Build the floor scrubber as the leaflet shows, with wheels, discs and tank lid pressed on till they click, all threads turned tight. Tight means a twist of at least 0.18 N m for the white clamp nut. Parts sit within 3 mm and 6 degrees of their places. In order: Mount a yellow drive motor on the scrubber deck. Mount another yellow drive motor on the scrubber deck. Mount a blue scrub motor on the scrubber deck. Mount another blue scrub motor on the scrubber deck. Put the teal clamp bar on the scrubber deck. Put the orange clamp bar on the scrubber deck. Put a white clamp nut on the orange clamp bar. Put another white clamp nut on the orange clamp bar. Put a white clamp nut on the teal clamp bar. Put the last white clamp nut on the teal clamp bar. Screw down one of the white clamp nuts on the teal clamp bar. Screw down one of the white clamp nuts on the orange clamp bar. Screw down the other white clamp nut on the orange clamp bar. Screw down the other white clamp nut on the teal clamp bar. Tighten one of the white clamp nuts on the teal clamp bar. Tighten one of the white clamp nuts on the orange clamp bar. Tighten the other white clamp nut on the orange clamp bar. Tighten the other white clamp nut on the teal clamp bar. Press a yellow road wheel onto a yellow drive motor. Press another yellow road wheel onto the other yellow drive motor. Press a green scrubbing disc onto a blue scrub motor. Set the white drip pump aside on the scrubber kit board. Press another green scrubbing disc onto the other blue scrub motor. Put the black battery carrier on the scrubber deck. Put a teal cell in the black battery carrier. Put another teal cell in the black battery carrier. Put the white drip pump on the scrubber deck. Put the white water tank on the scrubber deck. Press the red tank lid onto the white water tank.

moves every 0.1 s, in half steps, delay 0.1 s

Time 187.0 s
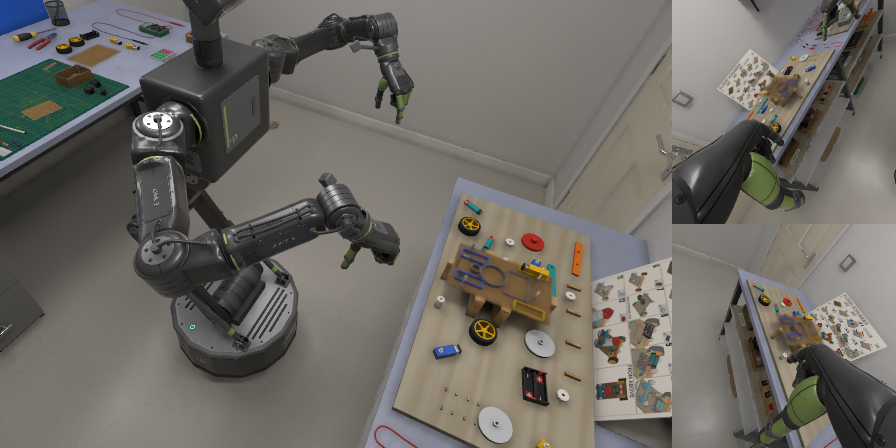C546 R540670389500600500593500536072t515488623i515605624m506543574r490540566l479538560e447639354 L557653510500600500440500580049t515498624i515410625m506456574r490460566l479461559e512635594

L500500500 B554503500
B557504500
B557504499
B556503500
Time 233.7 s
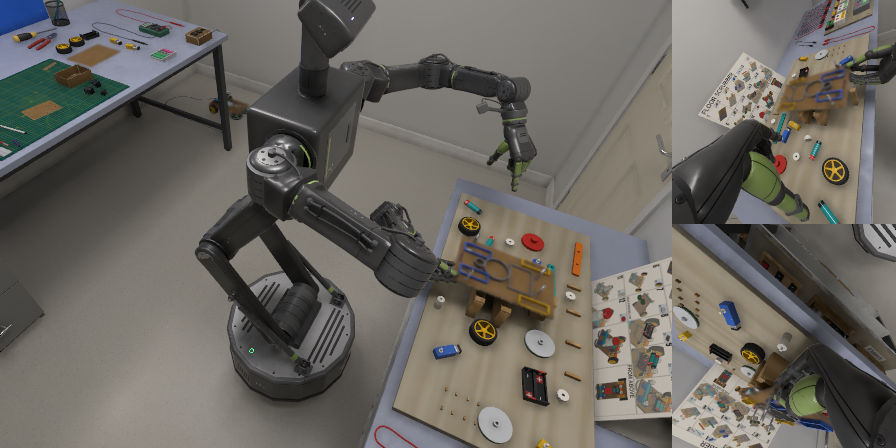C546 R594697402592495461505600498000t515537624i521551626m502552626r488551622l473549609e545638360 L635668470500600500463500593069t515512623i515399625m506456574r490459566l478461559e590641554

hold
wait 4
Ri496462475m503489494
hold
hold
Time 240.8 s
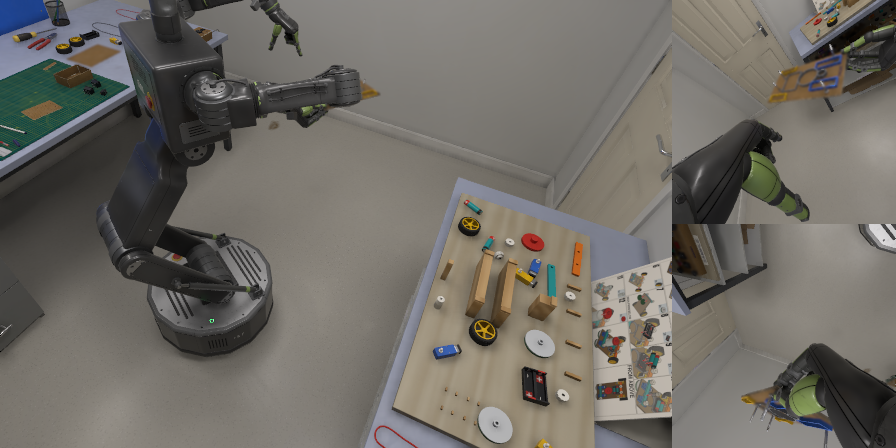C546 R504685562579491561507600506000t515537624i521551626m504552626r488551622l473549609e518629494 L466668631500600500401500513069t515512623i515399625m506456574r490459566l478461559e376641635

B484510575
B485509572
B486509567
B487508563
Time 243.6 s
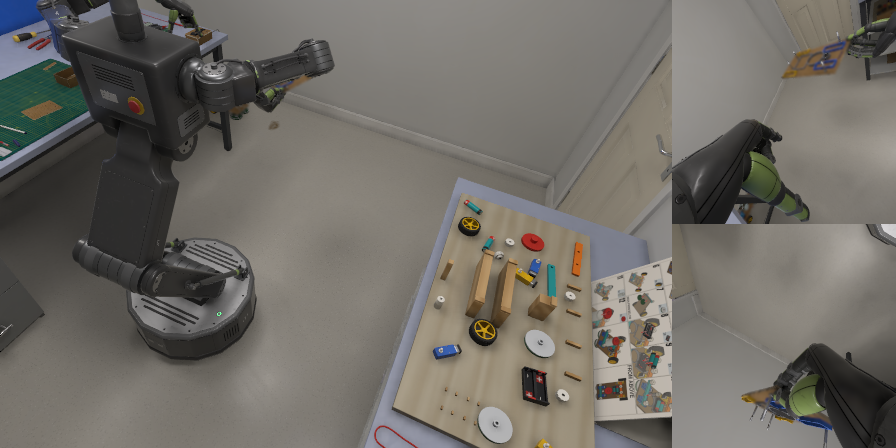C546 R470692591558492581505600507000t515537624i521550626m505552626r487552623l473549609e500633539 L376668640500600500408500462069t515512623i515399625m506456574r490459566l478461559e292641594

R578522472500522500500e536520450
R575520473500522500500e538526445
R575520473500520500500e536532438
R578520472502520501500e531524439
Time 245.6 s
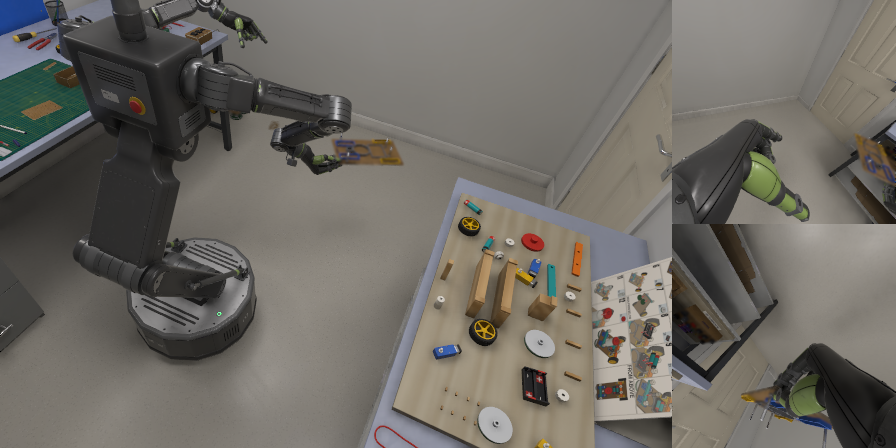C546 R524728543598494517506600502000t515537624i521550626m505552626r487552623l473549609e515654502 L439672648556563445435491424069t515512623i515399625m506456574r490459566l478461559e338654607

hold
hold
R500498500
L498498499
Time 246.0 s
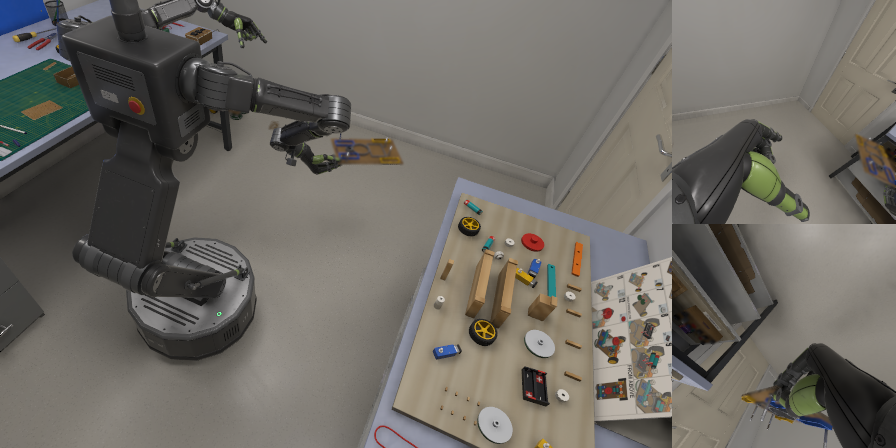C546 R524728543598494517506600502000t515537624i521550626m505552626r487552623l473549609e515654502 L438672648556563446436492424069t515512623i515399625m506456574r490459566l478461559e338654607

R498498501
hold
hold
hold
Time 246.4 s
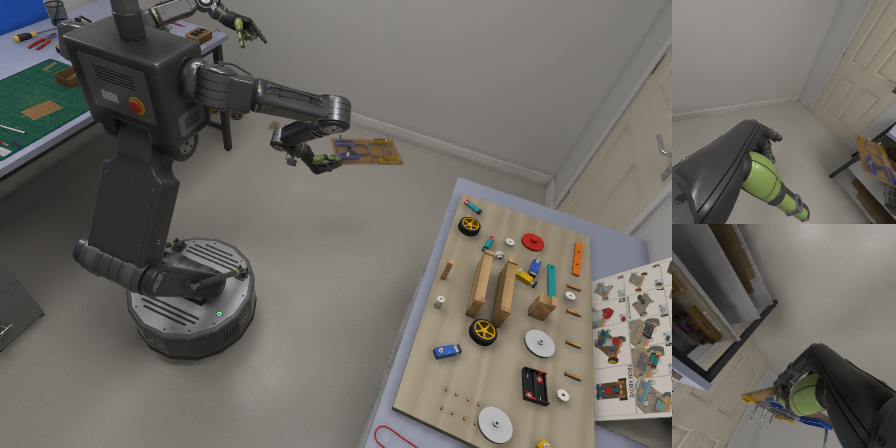C546 R524728544598494517506600502000t515537624i521550626m505552626r487552623l473549609e515654502 L438672648556563446436492424069t515512623i515399625m506456574r490459566l478461559e338654607

R503516470501508498500 L528516496475490492500
R509538442501518498500 L558534495452480485500
R514548429501522498500 L551548497444474485500
R513546431501522498500 L524550503443472487500
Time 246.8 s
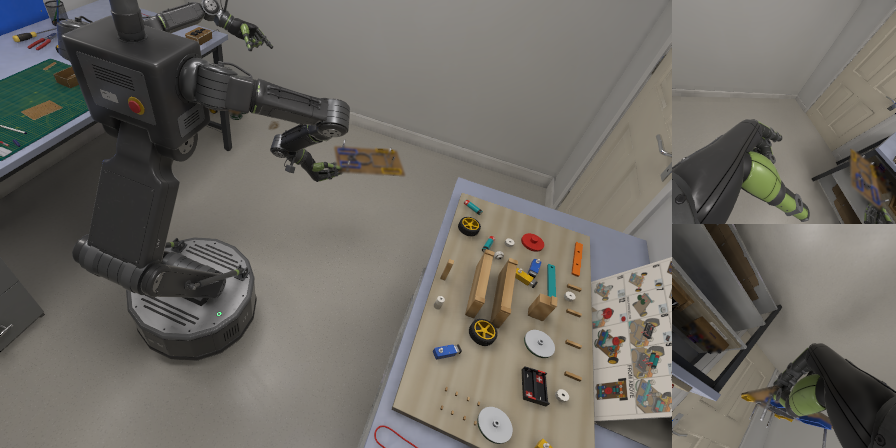C546 R525734535599493508507600501000t515536624i521550626m505552626r487552623l473549609e514657501 L446676647565546439442478422069t515512623i515399625m506456574r490459566l478461559e344657606

R510544432501522498500 L499554510443472489500
R509544431501522498500i496463475m500491495r501492496 L484556512443472489500
R504544432502520501500 L476560509444472491500
R500546431502518501500 L475564507444472491500
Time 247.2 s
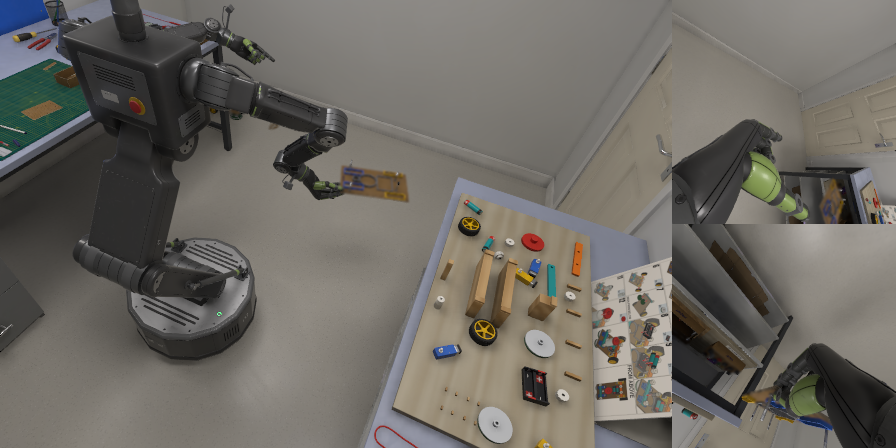C546 R528744520599493492507600500000t515536624i521550626m505552625r487551622l473549609e513662498 L447688650580514441455449427069t515512623i515399625m506456574r490459566l478461559e347666602

R494546431501516498500e489526495 L474568504442472491500
R488544431501514498500e488528498 L470572501442474491500
R481544431500512500500 L467576498444474493500
R479544431500510500500 L466578496442474493500
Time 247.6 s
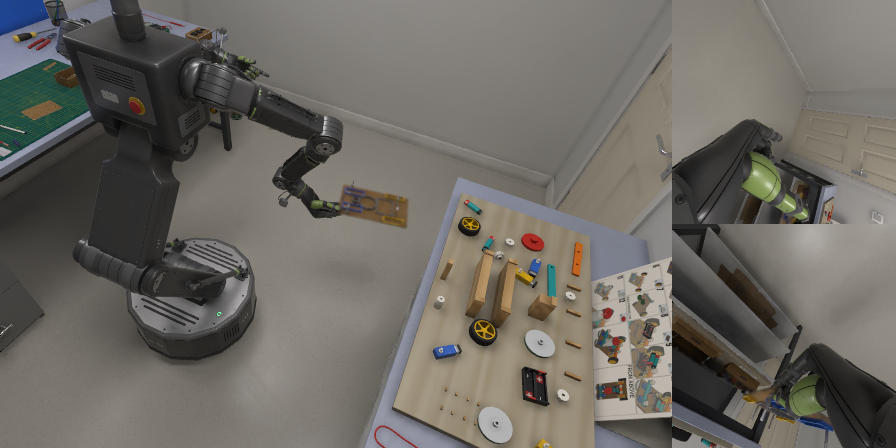C546 R526755505598493481507600499000t515536624i521550626m505552625r487551622l473549609e511668496 L442702652590486459464423447069t515512623i515399625m506456574r490459566l478461559e345676597

R477542432502510501500 L465578491442474491500e492536477
R477544432502510501500 L465584485444476491500
R477544432501510498500 L462588480444476493500
R477544432501510498500 L462590474442476493500
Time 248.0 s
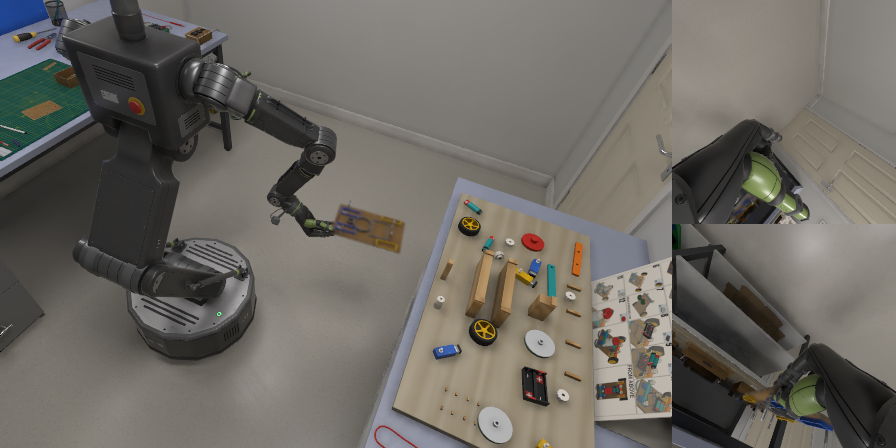C546 R521765489596494473506600499000t515536624i521550626m505552625r487551622l473549609e507675493 L435720651594469487467408478069t515512623i515399625m506456574r490459566l478461559e342684591

R478542435502510501500 L461590471442476493500
R478542435502510501500 L460590467442476493500
R479540439502510501500 L460590459444476493500
R482534444500508500500e477528493 L460590452444476493500
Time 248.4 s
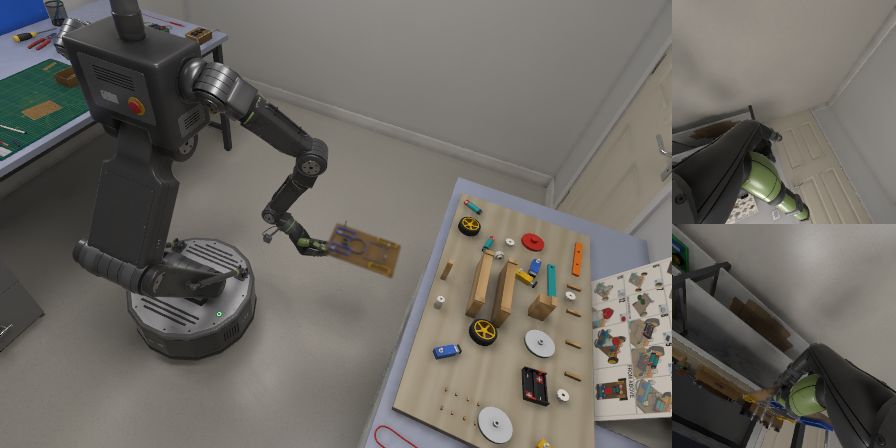C546 R516776475594495466505600499000t515536624i521550626m505552625r487551622l473549609e502683490 L426740646592466519463408513069t515512623i515399625m506456574r490459566l478461559e341693583

R486526458500506500500 L459590443442476493500
R490518472501504498500 L458590439442476491500
R494508486 L459590435444476491500
R497500495 L462584438446478492500
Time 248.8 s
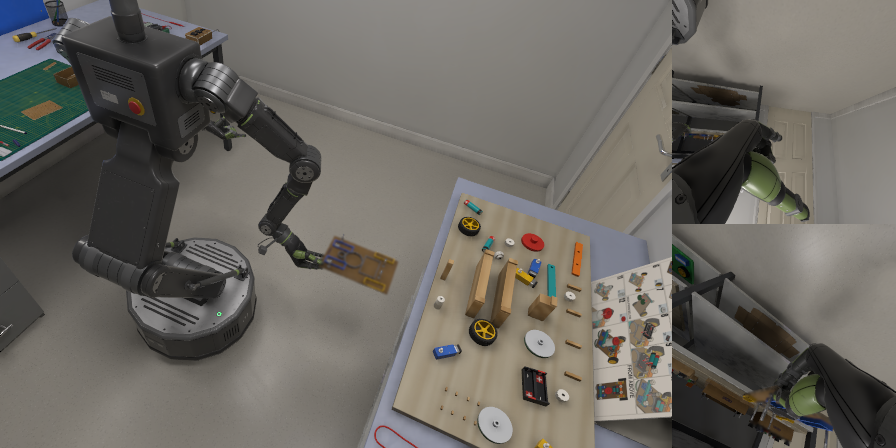C546 R514781466592494462505600498000t515536624i521550626m505552625r487551622l473549609e497689489 L417761635584476549453423543069t515512623i515399625m506456574r490459566l478461559e338701573

L467568450456482495500
R500496500 L478548464470486497500
R498496499500500500500 L487524481484492497500
hold
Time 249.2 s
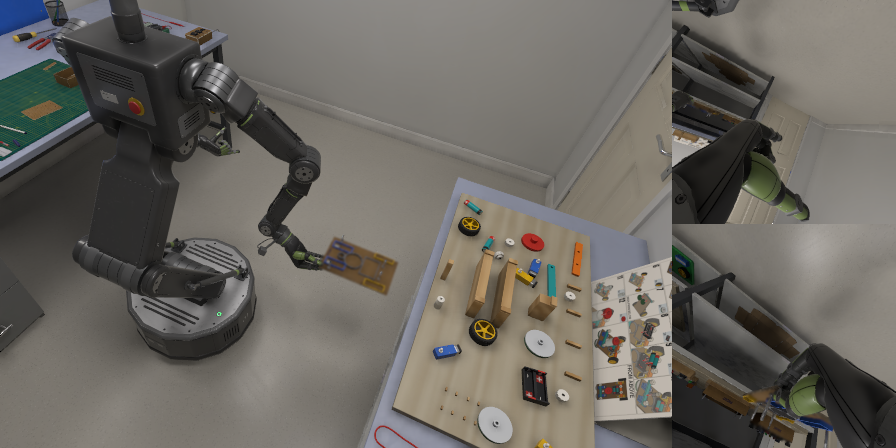C546 R513781466592495462505600498000t515536624i521550626m505552625r487551622l473549609e497689488 L411775626576490564444440557069t515512623i515399625m506456574r490459566l478461559e339705566

hold
L500498500
hold
hold
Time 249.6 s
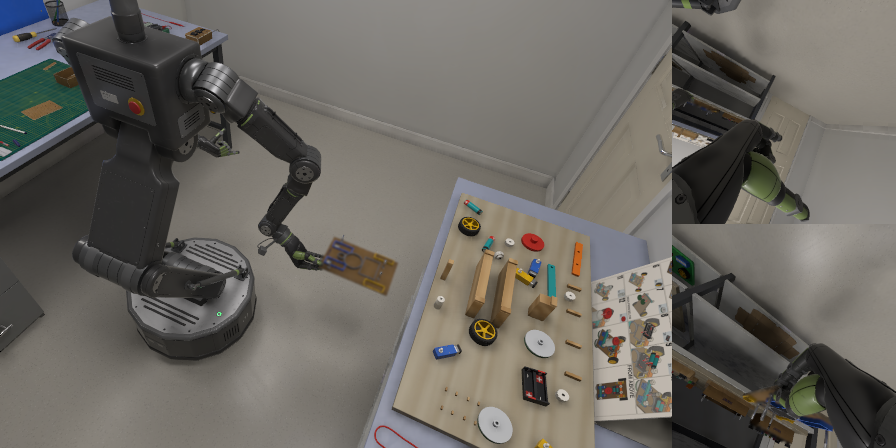C546 R513781466592495462504600498000t515536624i521550626m505552625r487551622l473549609e497689488 L411775626576490564444440557069t515512623i515399625m506456574r490459566l478461559e340705565

hold
hold
hold
R498498499 L498500499
R498502499 L498504499e503504503
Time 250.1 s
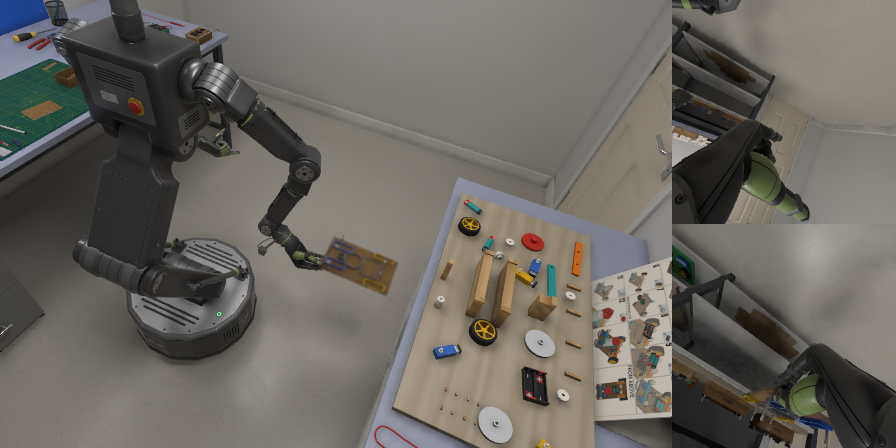C546 R513781466592495462504600498000t515536624i521550626m505552625r487551622l473549609e497689488 L411775626576490564444440557069t515512623i515399625m506456574r490459566l478461559e340705565

R498510499e499514502 L498510499e501512502
R498516501e500520500 L498518499e500520500
R498522501m500491496r502491496e502526501 L498524501e500528500
R498528499e502532501 L500530500e498534499
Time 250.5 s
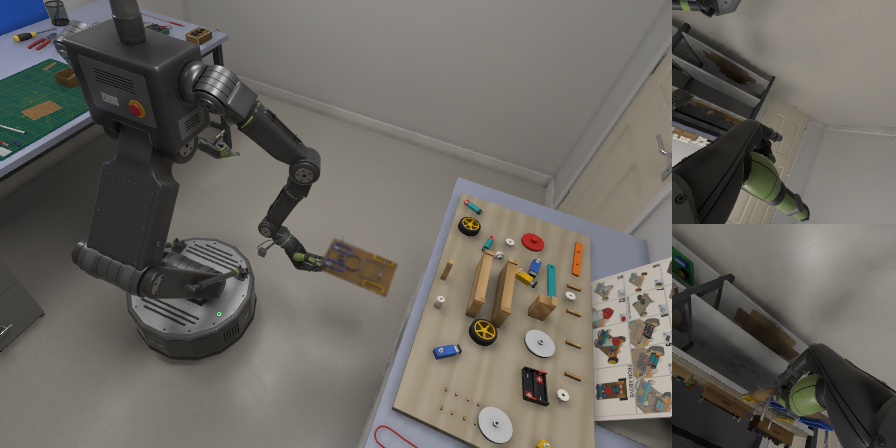C546 R513784466592495462504600498000t515536624i521550626m505552625r487551622l473549609e497691488 L411778626576490564444440557069t515512623i515399625m506456574r490459566l478461559e340707566

R498536499e500540500 L500538500e501538502
R498540499e498544499 L498542501e509538505
R498546499e494546500 L498548501e527534513
R500546500e496546501 L500548500e531532514
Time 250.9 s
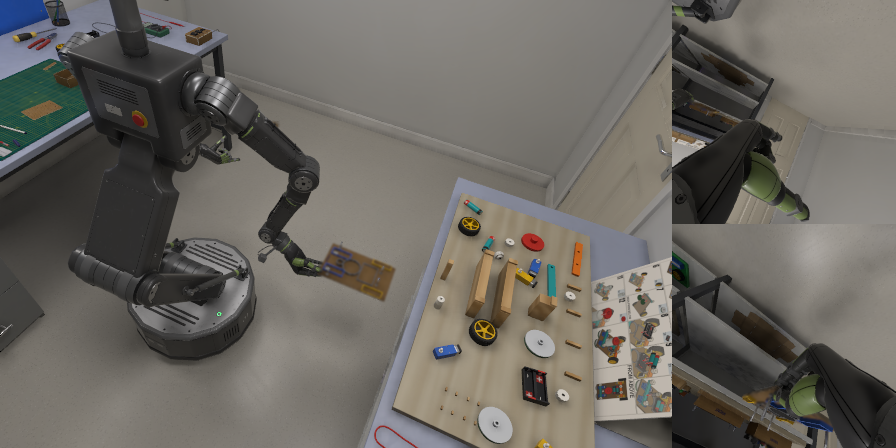C546 R513792466592495462504600498000t515536624i521550626m504551626r487551622l473549609e497699488 L411786626576490564444440557069t515512623i515399625m506456574r490459566l478461559e341715566

R500542500e498544501 L500544500e519536508
R500540500e498542501 L498542501e515536507
R498538499e500540500 L498540499e511536505
R498534499e502538499 L500536500e490542497
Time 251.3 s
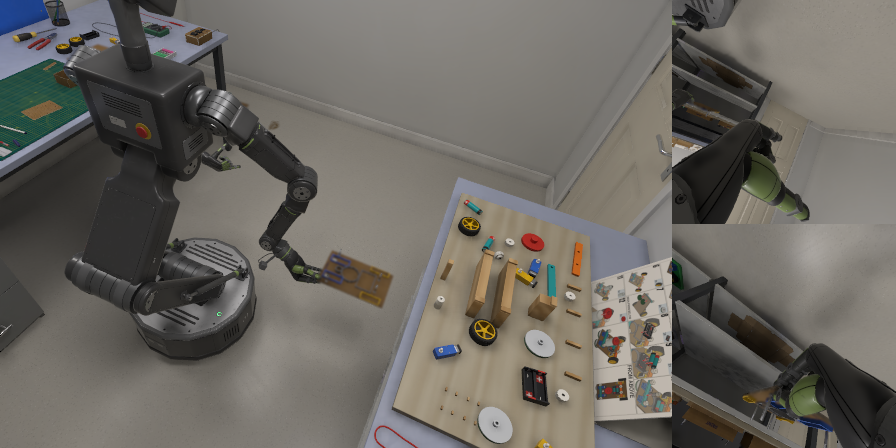C546 R513802466592495462504600498000t515536624i521550626m504551626r487551622l473549609e496709489 L411796626576490564444440557069t515512623i515399625m506456574r490459566l478461559e346722568

R498534499e502538501 L499536502e490542497
R500534500e502538501 L498538499e491544495
R500538500e500542500 L500540500e500542500
R499540502e498542499 L498542501e513538506
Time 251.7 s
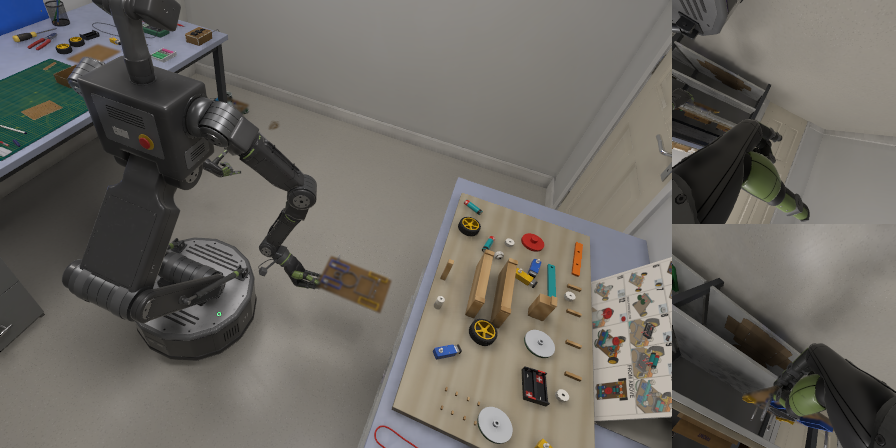C546 R513811466592495462504600498000t515536624i521550626m504551626r487551622l473549609e496718489 L411805626576489564444440557069t515512623i515399625m506456574r490459566l478461559e345731568

R498538501e500542500 L498540501e505538504
R498536499e500540500 L500538500e491544495
R500538500t508551465e500542500 L498542499e505538504
R500538500e500542500 L498540499e505538504
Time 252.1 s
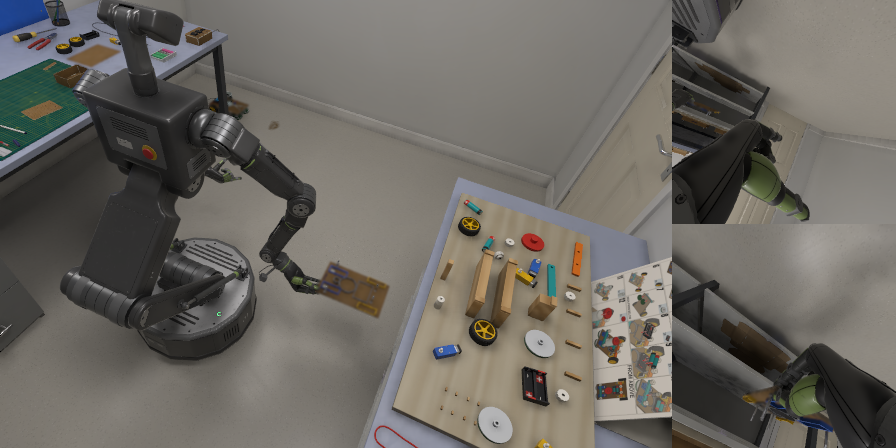C546 R513820466592495462504600498000t515536624i521550626m504551626r487551622l473549609e496727489 L411814626576490564444440557069t515512623i515399625m506456574r490459566l478461559e346740568

R500538500e500540500 L499538502e502538501
R498536499e500540500 L499540502e497542497
R498536499e502540501 L500538500e491546495
R500536500e502540501 L498538499e489546495
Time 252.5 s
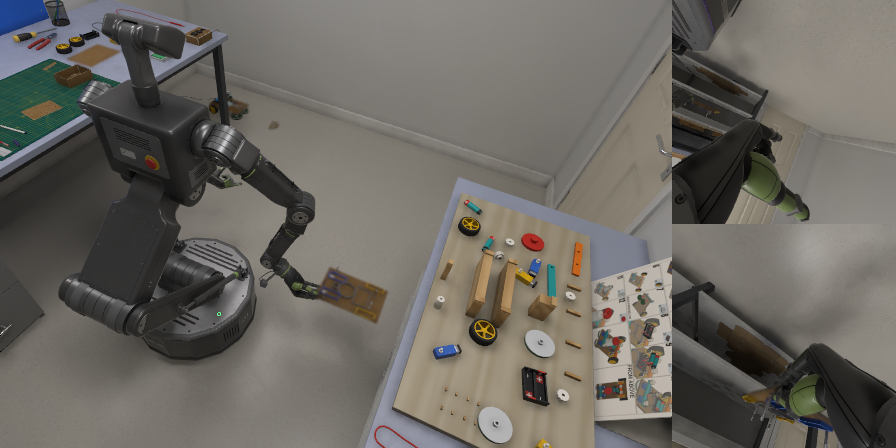C546 R513829466592495462504600498000t515536624i521550626m504551626r487551622l473549609e496736489 L411823626576490564444440557069t515512623i515399625m506456574r490459566l478461559e346749568

R499536502e500540500 L498538499e494542498
R499536502e500540500 L499538502e500540500
R500540500e498542499 L499542502e518534510
R500540500e498542499 L500542500e509538505
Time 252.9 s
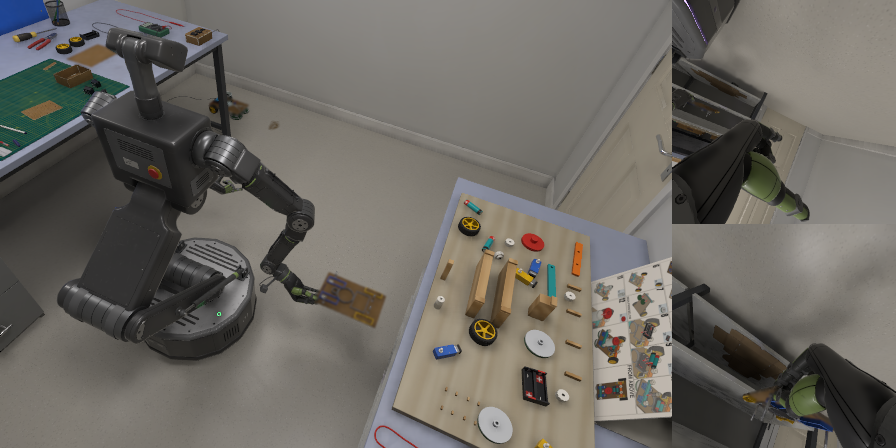C546 R513837466592495462504600498000t515536624i521550626m504551626r487551622l473549609e496744489 L411831626576489564444440557069t515512623i515399625m506456574r490459566l478461559e345758568

R498538501e500542500 L500540500e492544498
R498538501e500542500 L498542501e500540500
R500538500e502540501 L498540501e495544496
R500538500e500542500 L500540500e499542498
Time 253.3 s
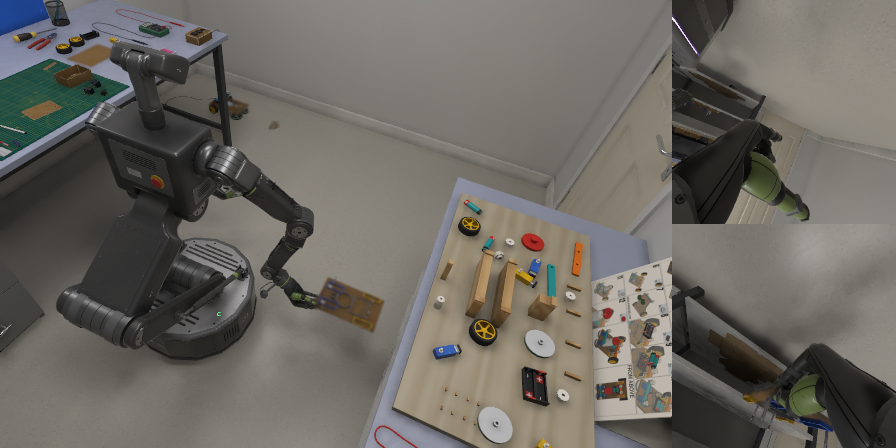C546 R513846466592495462504600498000t515536624i521550626m504551626r487551622l473549609e496754489 L411841626576490564444440557069t515512623i515399625m506456574r490459566l478461559e346767568

R500538500e500542500 L498542499e507538504
R500540500e498542499 L500542500e511536505
R500538500e500540500 L500538500e489546495
R500534500e502538501 L501536502e485546493
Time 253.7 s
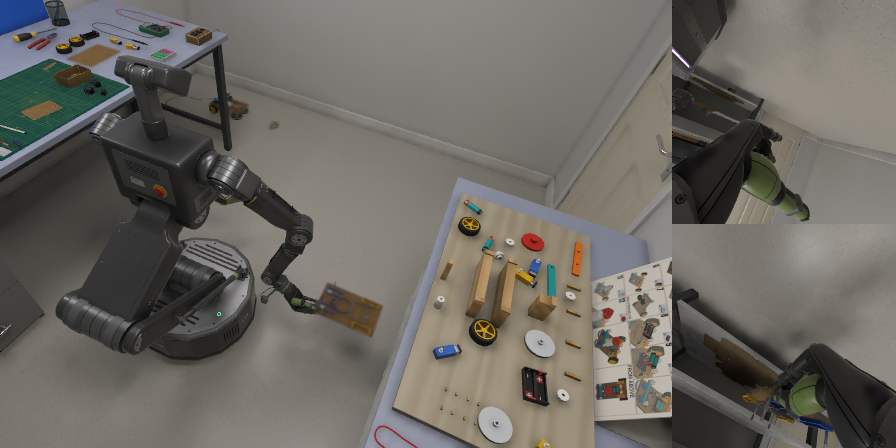C546 R513856466592495462504600498000t515536624i521550626m504551626r487551622l473549609e496763488 L411850626576490564444440557069t515512623i515399625m506456574r490459566l478461559e347775569

R500538500e500542500 L498542501e498542499
R499540502e500542500 L500542500e505540504
R498538501e500542500 L500540500e504540501
R498536499e500540500 L499538502e494542498
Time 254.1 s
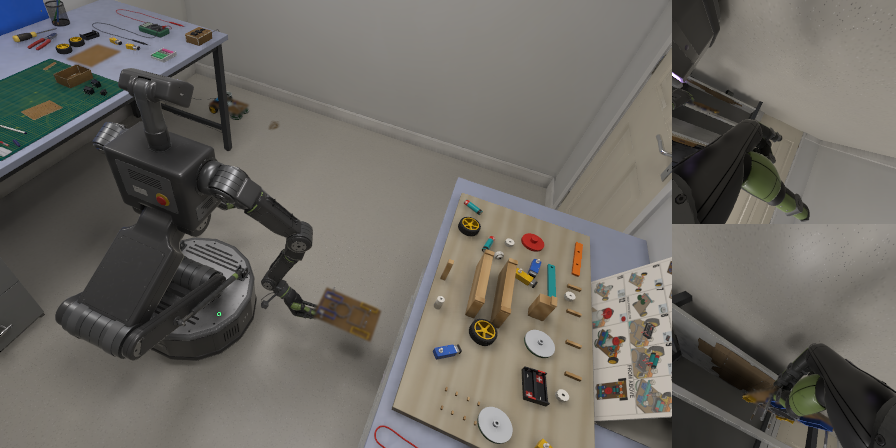C546 R513864466592495462504600498000t515536624i521550626m504551626r487551622l473549609e496771488 L411858626576490564444440557069t515512623i515399625m506456574r490459566l478461559e346785568

R500538500e500542500 L498542499e500542500
R500538500e500542500 L498542499e502540501
R500538500e500542500 L500540500e496542499
R500534500e502538501 L500536500e481546492
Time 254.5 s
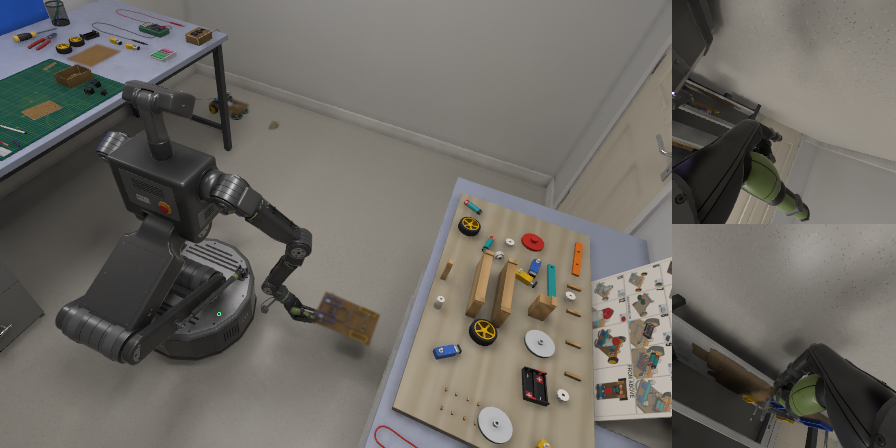C546 R513873466592495462504600498000t515536624i521550626m504551626r487551622l473549609e496780488 L411867626576489564444440557069t515512623i515399625m506456574r490459566l478461559e346794568

R500528500e506534500 L500530500e467550486
R499520502e507526498 L499524502e469544486
R499514502e504518499 L500516500e485526493
R499508502e499512502 L498510499e498512499
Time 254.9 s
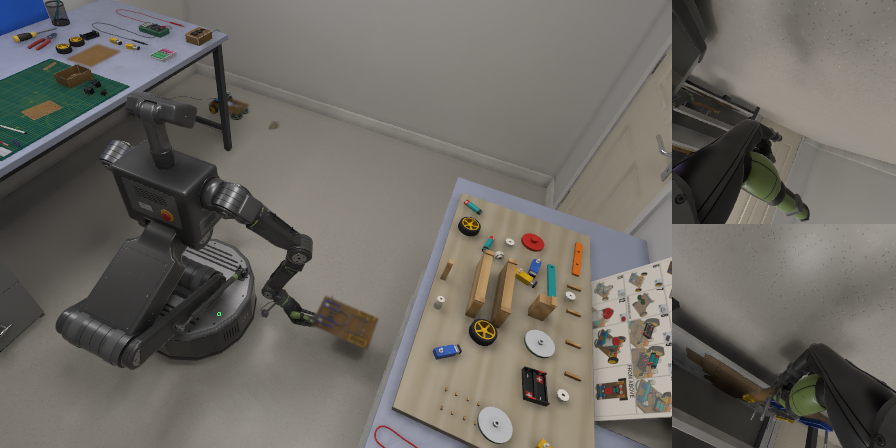C546 R513880466592495462504600498000t515536624i521550626m504551626r487551622l473549609e497787488 L411874626576490564444440557069t515512623i515399625m506456574r490459566l478461559e340804566

R500502500 Le504502501
R500500500 L500502500
hold
hold
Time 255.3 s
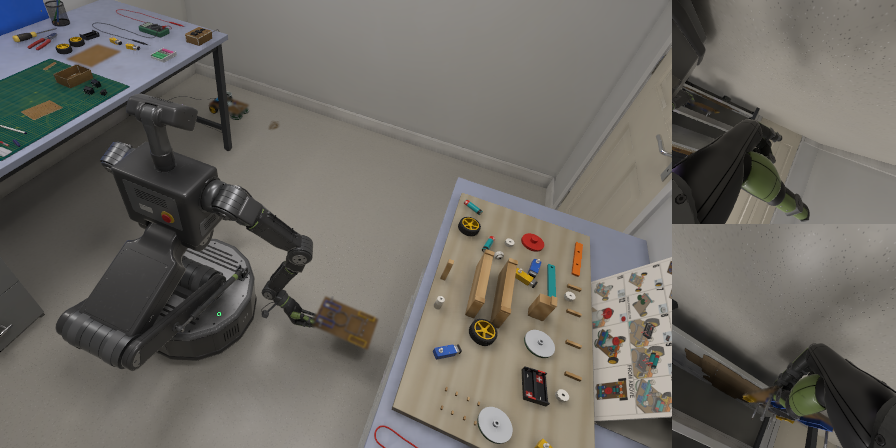C546 R513881466592495462505600498000t515536624i521550626m504551626r487551622l473549609e497789488 L411875626576489564444440557069t515512623i515399625m506456574r490459566l478461559e340805566

hold
R499516498
R499536496500498500500
R500544494
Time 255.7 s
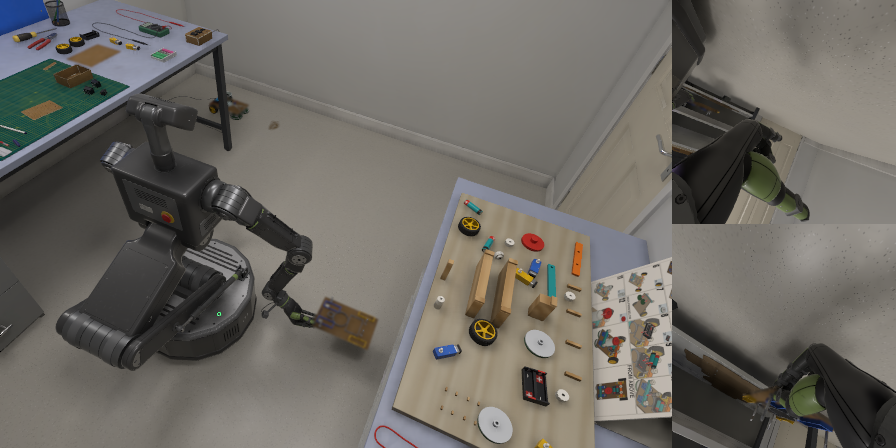C546 R513883466592495462505600498000t515536624i521550626m504551626r487551622l473549609e496790488 L411875626576490564444440557069t515512623i515399625m506456574r490459566l478461559e340805566

R500542494501498502500
R499542496
R499542496502498501500
R500542494502498501500
